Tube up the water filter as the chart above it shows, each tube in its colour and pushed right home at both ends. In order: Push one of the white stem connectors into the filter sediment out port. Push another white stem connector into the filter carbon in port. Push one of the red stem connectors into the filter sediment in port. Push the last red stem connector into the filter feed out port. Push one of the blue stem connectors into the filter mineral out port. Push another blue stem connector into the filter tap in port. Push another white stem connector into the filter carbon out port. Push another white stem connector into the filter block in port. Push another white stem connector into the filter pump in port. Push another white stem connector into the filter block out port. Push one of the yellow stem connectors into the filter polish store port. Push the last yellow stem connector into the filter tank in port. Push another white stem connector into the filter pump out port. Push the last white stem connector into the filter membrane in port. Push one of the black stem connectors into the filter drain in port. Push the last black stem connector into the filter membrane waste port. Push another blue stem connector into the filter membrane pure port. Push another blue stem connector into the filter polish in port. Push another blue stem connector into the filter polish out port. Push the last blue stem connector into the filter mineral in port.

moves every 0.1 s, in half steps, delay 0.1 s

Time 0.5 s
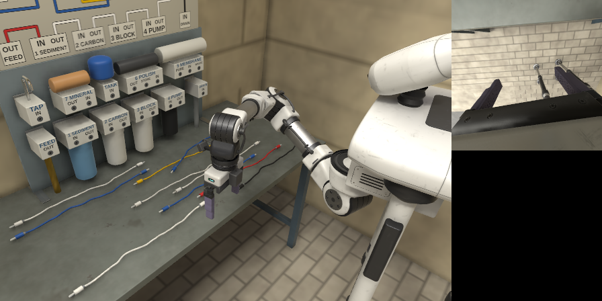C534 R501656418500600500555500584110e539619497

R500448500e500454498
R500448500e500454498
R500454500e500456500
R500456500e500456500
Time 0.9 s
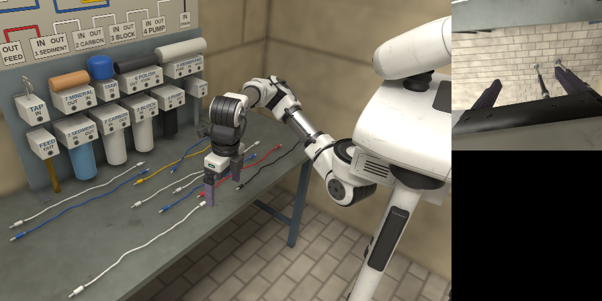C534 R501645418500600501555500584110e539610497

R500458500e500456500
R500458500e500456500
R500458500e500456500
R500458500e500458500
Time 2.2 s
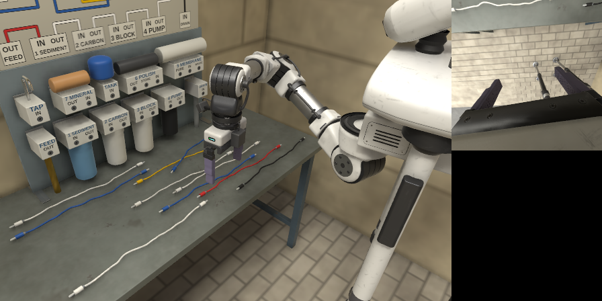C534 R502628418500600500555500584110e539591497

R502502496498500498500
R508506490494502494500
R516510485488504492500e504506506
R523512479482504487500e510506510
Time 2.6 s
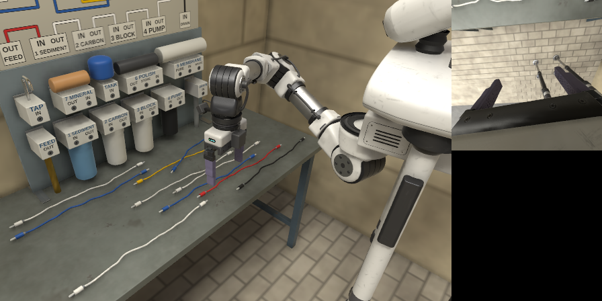C534 R503629416503600498555500583110e539591497

R529512471479506483500e508510510
R533512463475510477500e508514512
R539510455469512473500e510518514
R544504449465516469500e511520516
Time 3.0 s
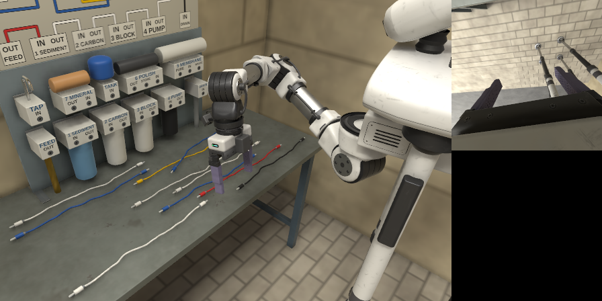C534 R510632408518596478562507578110e541594500

R546494445461520465500e511524516
R546484441459524459500e513528520
R544472439455528455500e515532520
R536458439454532451500e519534523
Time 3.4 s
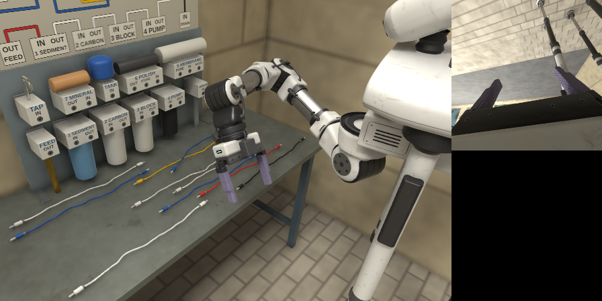C534 R519630398535580451574508567110e543598503

R524446441454538445500e521536523
R508434446454542437500e523538525
R489424454452546430500e525538523
R467422467454550425500e527542523
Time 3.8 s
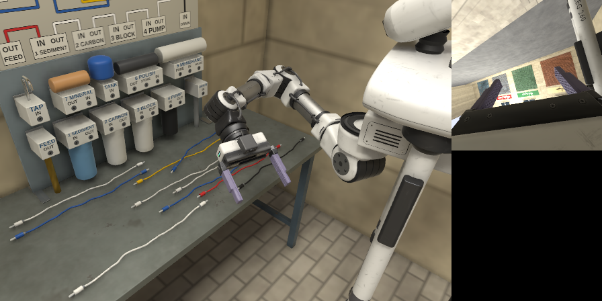C534 R523618386542541419590491542110e547605508

R445426480457552419500e529546523
R424434496459552415500e531546523
R404452513461552409500e531550521
R391476531465552403500e535548519
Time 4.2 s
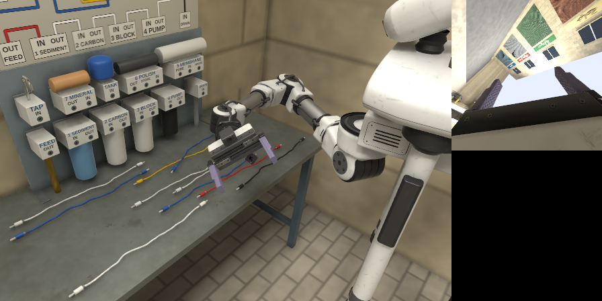C534 R507602383512490401578439516110e555616513

R385506544469550399500e537548517
R388538553471548395500
R396572559473544391500e538548513
R414602561475540389500e542544511
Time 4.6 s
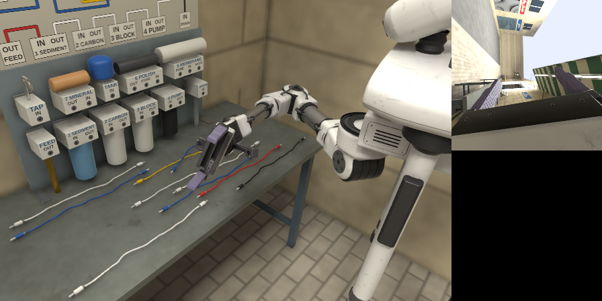C534 R487606391469478408527405514110e560624516

R436628564480538387500
R462646567484534387500e552546510
R486654574489532394500e556536508
R507646582497530404500e564528508
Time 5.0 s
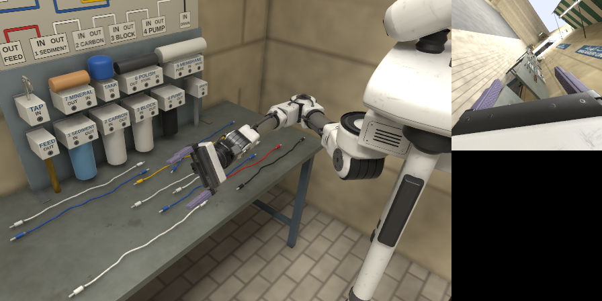C534 R474634405438507422455416529110e570633518

R523628597505530416500e572524506
R535608609510528428500e574518502
R542588621516524438500e576512500
R548570632520522449500e580502498
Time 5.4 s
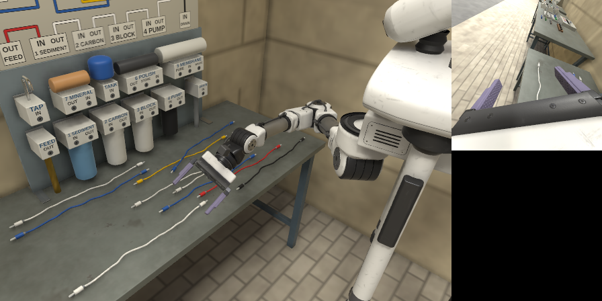C534 R481662430439551439421455541110e589640519

R556554636519522457500e582494495
R564540632519520461500e580494492
R570530624517516463500e570498488
R572522614515514466500e566498486
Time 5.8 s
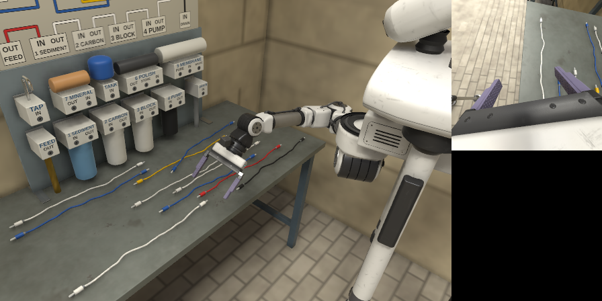C534 R492671454449572453417472548110e603640518

R577516602511512470500e567492484
R577510588509510472500e559492484
R574504574507508474500e548492486
R568500562507506478500e542496485
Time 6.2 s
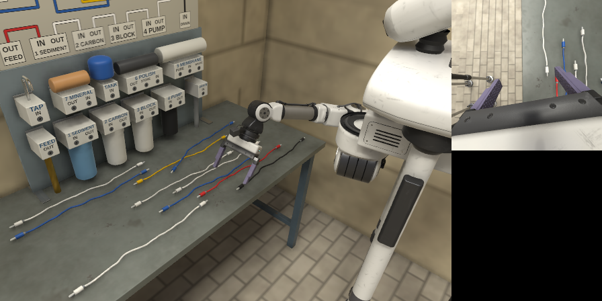C534 R509674474463584462416487553110e617640514

R562498552505506480500e538498485
R553498542502504484500e530496487
R543498531502504488500e526496489
R533498523502502490500e520498493
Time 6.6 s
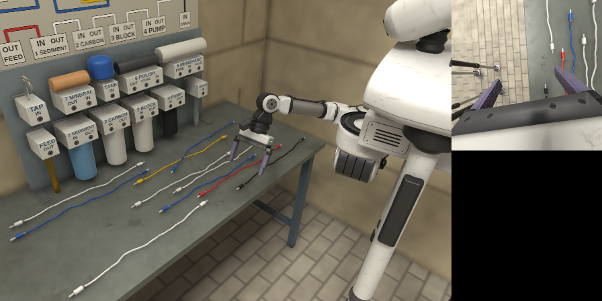C534 R521674484473589465417497556110e625639511

R522498513500502494500
R510500506500500496500
R502500502
hold
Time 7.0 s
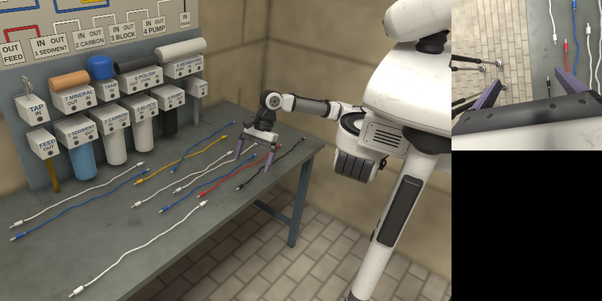C534 R525674486476591465418500557110e628639510

hold
hold
B504503498
B511510495
B520518491
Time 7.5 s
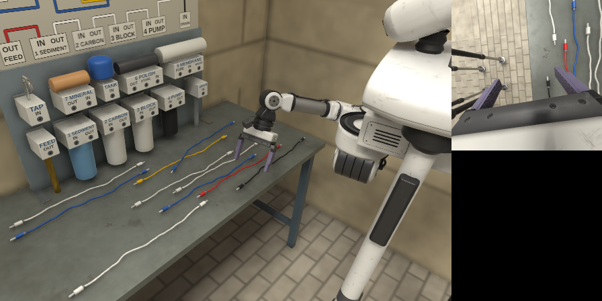C534 R525673486476591466418500557110e628639510

B529525488
B536530485
B541535482
B544538480
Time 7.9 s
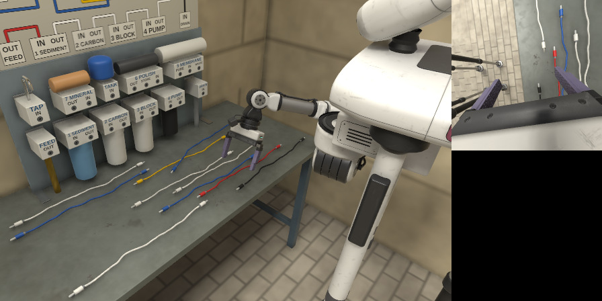C534 R511673489475591466420500560110e617639509

B546539480
B546538480
B544537481
B539533482
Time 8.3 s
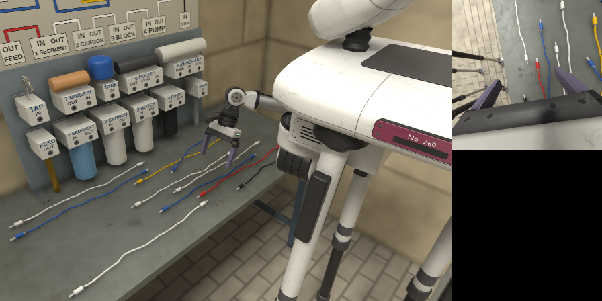C534 R491674494473591468424500565110e598639507

B533528485
B526522488
B518516492
B509508496
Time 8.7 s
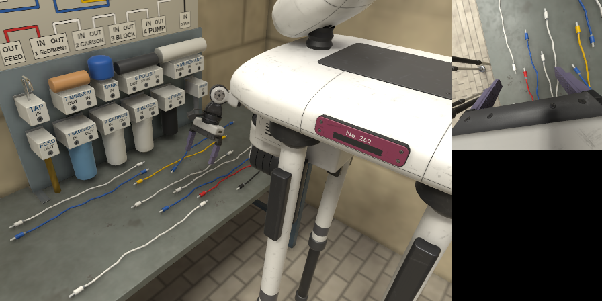C534 R478674498472591469427500568110e584639507

hold
hold
hold
hold
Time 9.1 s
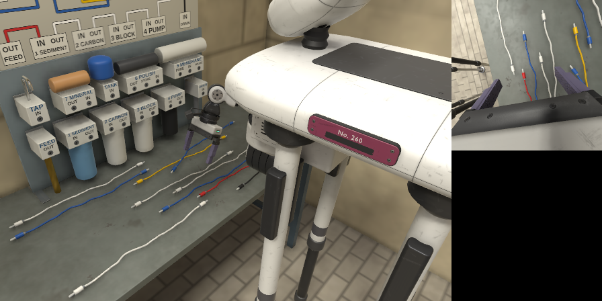C534 R477673498471591469427500568110e582639507

hold
hold
R492504506500510498460
R482510511500524496460
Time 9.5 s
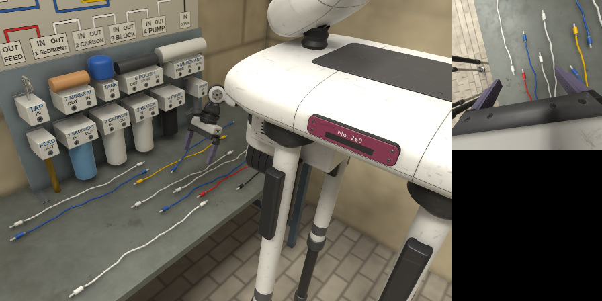C534 R476674498471591470429500570110e582639507

R467518521500544494460
R457526529500560490500
R447530534500570488500e467480525
R443530538498576488460e457478529
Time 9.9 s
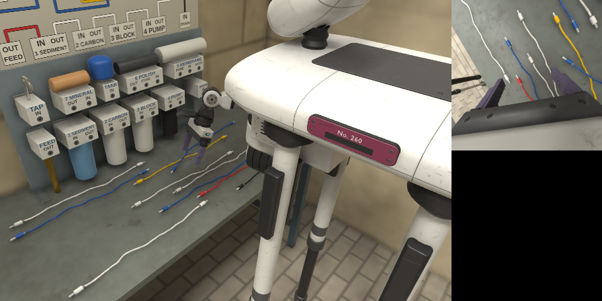C534 R468679504467593482462504592082e577636511

R443530538496578490460e447480530
R445530538494578490461
R445528536494578492500
R445526536492578492500
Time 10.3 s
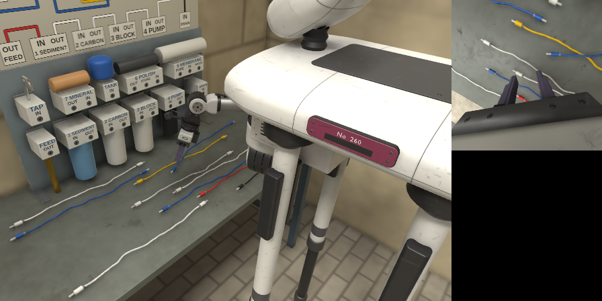C534 R457684511468595496511508599031e568634515

R445526534490578494500
R445524534490578494500e431506520
R445522532490578496500e431506516
R447518532490576498500e434508512
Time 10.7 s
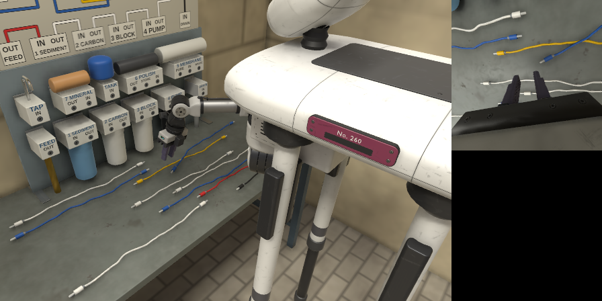C534 R445690518474596506563513576028e553635520

R447516530488576500500e436508510
R449514528488576502500
R449508526490578504500
R451504526490578506500
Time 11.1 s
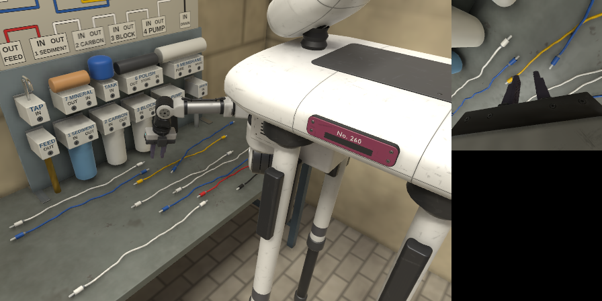C534 R433693525479597511596518523028e536638523

R453500523492576506500e446510498
R453494521492576508500e448502498
R453496521494576510500e448504496
R453504521494574510500e448510494
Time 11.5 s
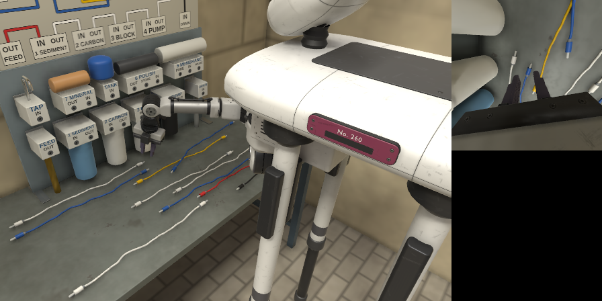C534 R423693530482597516592523467028e524640522

R455526523496566508500e450520490
R459546523498554508500e454528489
R471548517500532506500e470522491
R486536512e486518494
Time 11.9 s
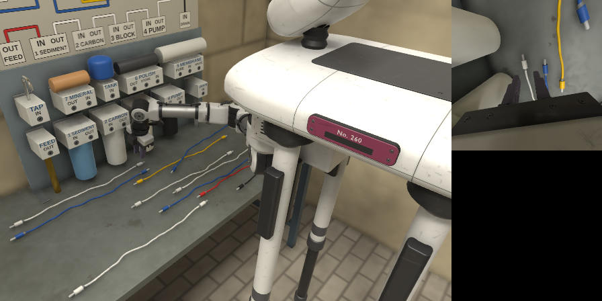C534 R415699534484597520572525436028e516643520

R496518506
hold
R500502500500500500500
R500500500
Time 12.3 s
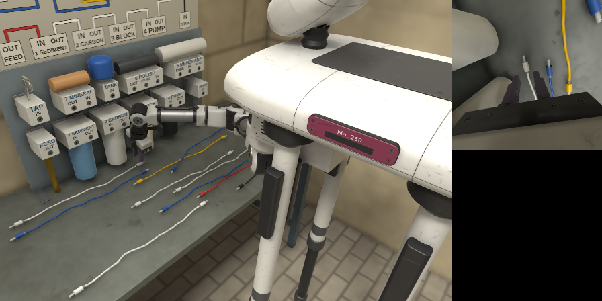C534 R413703535483596520571526434028e514645519

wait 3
R502508502
R502518506
R500534512
R498544514
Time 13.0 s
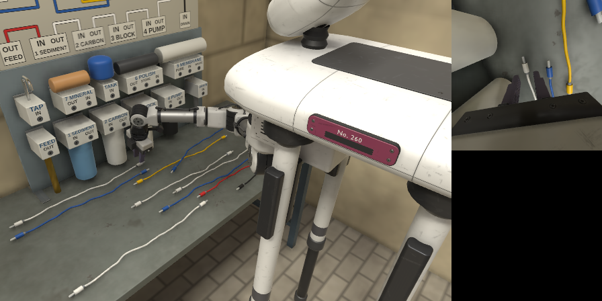C534 R414705536483597520571526434028e514647519

R496546510500500498500e492516494
R494538508e486508496
R494524506
R498512502
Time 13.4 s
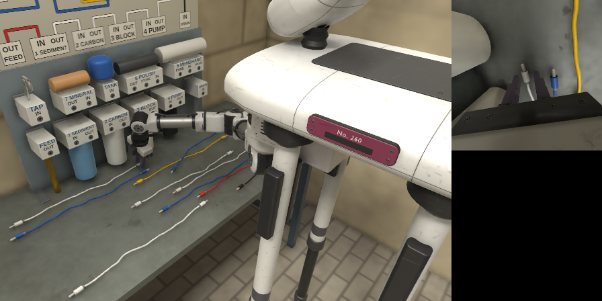C534 R413713538484597520571525434028e512650518

R498510502
hold
hold
hold
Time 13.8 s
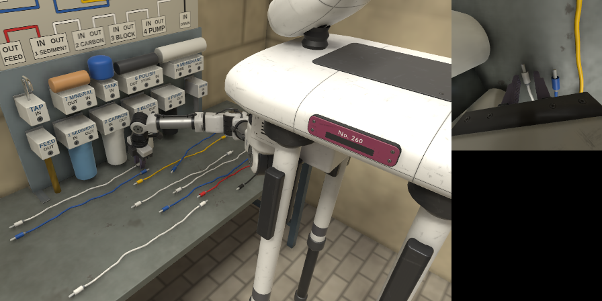C534 R413714538484597520571525434028e512650518

hold
hold
hold
R498510502502500502472
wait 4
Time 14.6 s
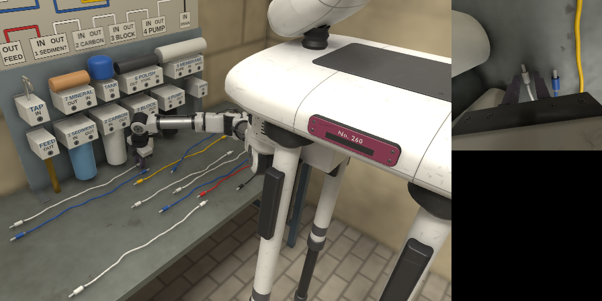C534 R413713538484597520571525435028e512650518

hold
hold
hold
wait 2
R502496500
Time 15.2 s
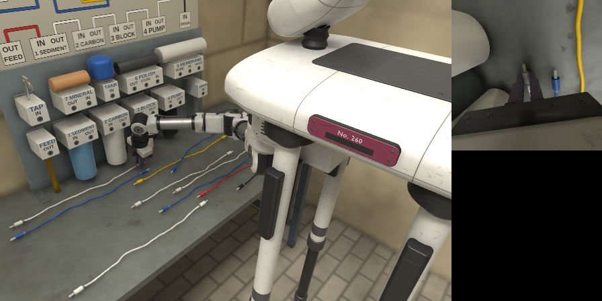C534 R413714538484597520571526435012e512650518

R508484496500502500500
R524462489498502498500
R549448484498504496500
R579458480494506496500e568482514
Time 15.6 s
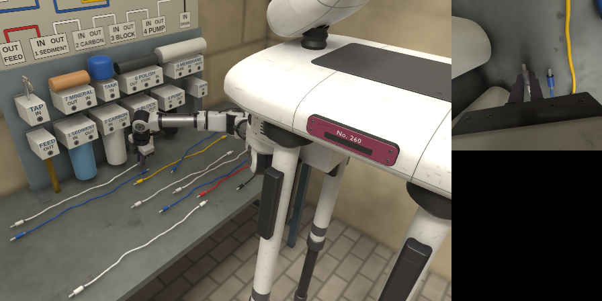C534 R416709536485597520571525434012e515649519

R603480479492508494500e586492511
R615494480490510492500e594498505
R617498480490510490500
R617498480490510490500
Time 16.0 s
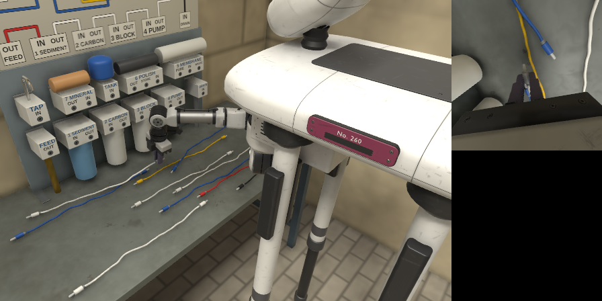C534 R438705532490598516567519428012e532647521

R617498478490510492500e597506485
R617498478490508492500e599500481
R619500478490508492500e597498475
R619500480490510492500e597498469
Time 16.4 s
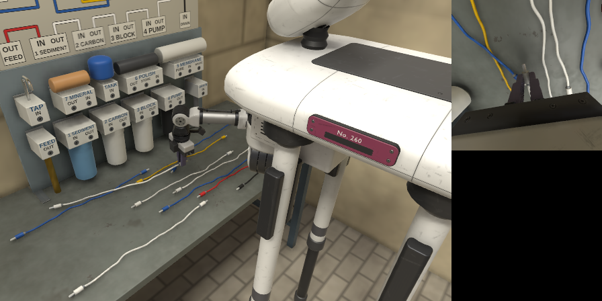C534 R462704528496599511563510423012e552648518

R617500480488510492500e593498463
R607510479490510492500e583502461
R589524483492508494500e569508460
R552540490494504496500e541512473
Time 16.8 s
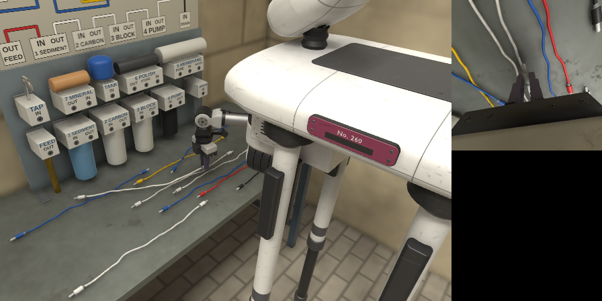C534 R487706524502600504558502418012e576649508

R520546497
R502536500
R500520502
hold
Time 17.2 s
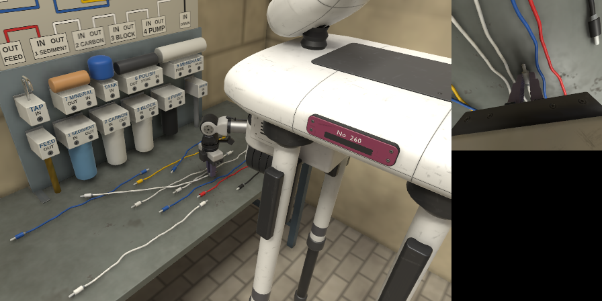C534 R490713523503600502557500418012e577651507

hold
hold
R500500500500500500516
hold
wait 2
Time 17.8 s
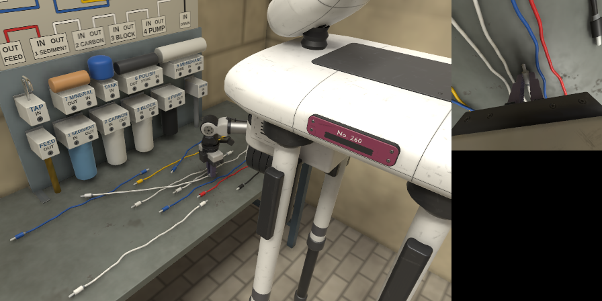C534 R490714523503600502557500418024e577652506

hold
hold
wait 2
R502492502
R504480504
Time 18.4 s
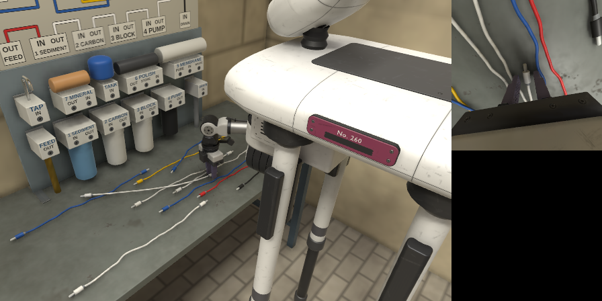C534 R490714523503600502557500418028e577652507

R500460508502500498500
R486446512504498496500
R444450510506494492500e433464546
R404464505508492486500
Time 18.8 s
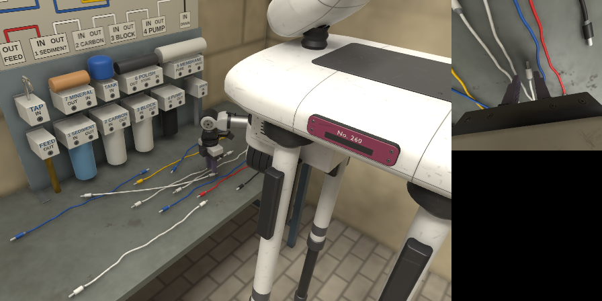C534 R489706525505600504558500418028e576648508

R382472500510492484500
R378476498510492484500
R380476498512492486500e351470533
R380476498512492486500e353458521
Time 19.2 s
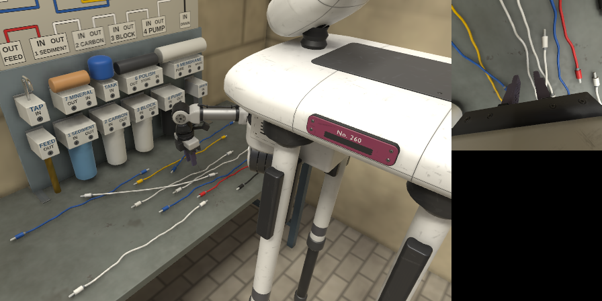C534 R467699525515598511562499422028e549642520

R378476500512492486500e350442507
R378478500512492486500e354444493
R380482500514492488500e355464477
R386494498512492488500e367486466
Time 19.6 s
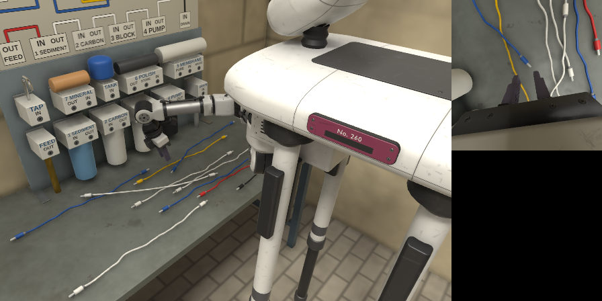C534 R438694525525594522567499426028e509631521

R406518499510494490500
R434546500508494494500
R466550501
R488538502502498500500
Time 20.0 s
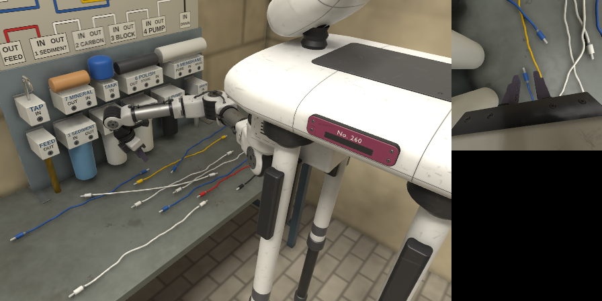C534 R420699524530591529570500429028e491633514

R500522502
hold
hold
hold
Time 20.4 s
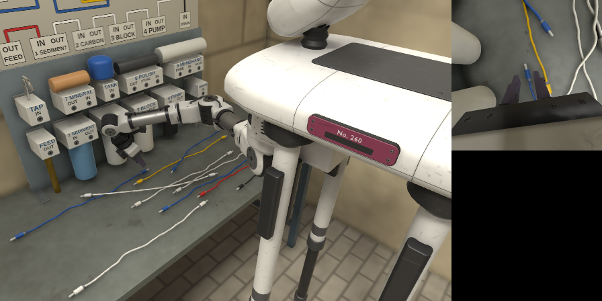C534 R419702525530591529570500429028e491635513

hold
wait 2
R502508500500498500500
R502518502500496498500
R502534502500494498500
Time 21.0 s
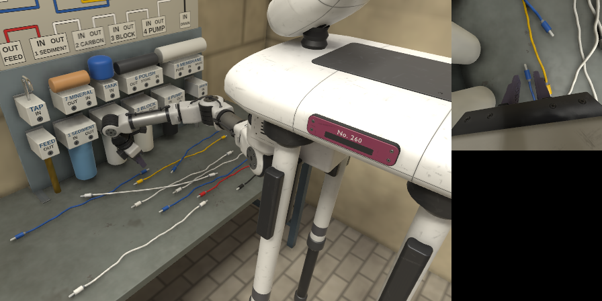C534 R419704525530591530571500429028e491635514

R502546502500492500500e500516498
R504546502e498516498
R502536502
R500524500
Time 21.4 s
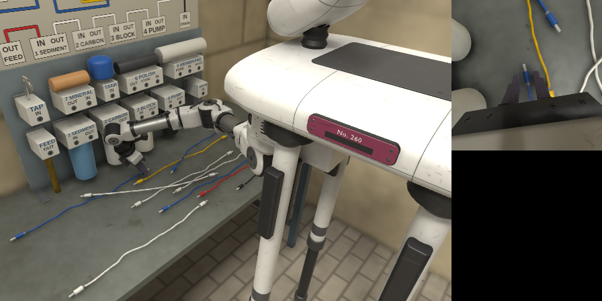C534 R420713525529591531574500432028e491639513

R500514500
hold
hold
hold
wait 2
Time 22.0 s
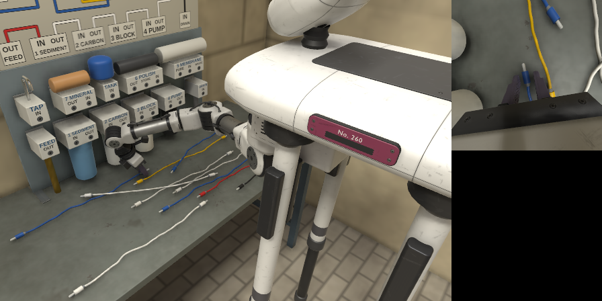C534 R420714525529591531574500432028e491640513

hold
hold
R500506500500500500472
hold
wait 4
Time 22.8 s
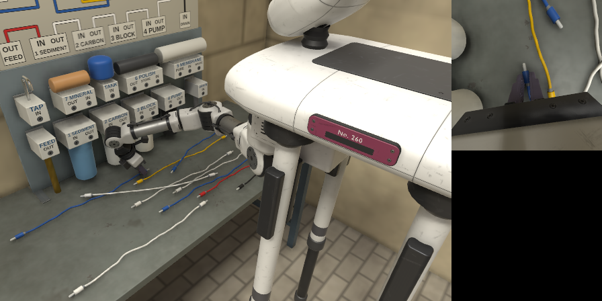C534 R420714525529591531574500432012e491640513

hold
hold
R502494500
R502478498
R504448494
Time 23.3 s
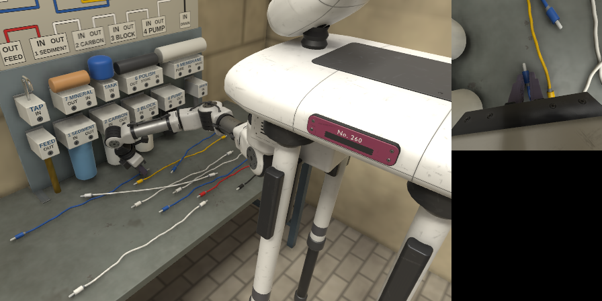C534 R420712525529591531574500432012e491639513

R508424484e514458512
R511410468500498498500e510450510
R511402452500496498500e508432508
R510402436500494500500
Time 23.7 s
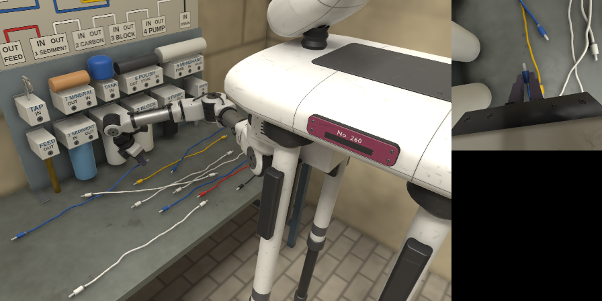C534 R422697520528590532574500433012e494632515

R512406424500492500500e496382492
R517412412498492500500e493370484
R523426403498492500500e495388478
R529472397498490500500e495442484
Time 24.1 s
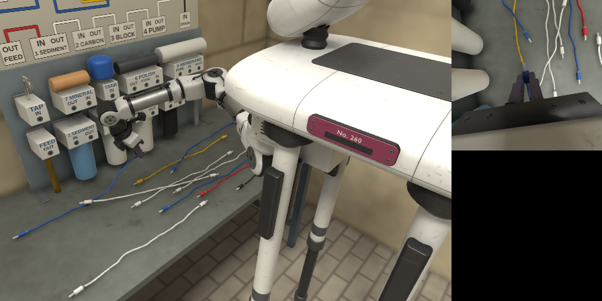C534 R425678504526590534578501438012e494610514

R537516397498490498500e488482490
R539558407498490498500e484518498
R538582421498492500500e480538499
R536594433500494500500e474548497
